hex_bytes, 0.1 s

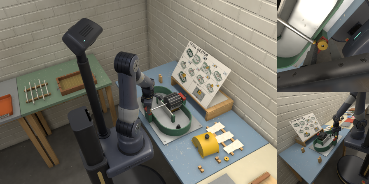R -9 1083 1015, 0 100 0, -15 0 -99, 31. Base. Camera 1212, -5 67 74, 100 7 0

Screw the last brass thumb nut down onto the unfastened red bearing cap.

8B88657968008017ABB79800800800
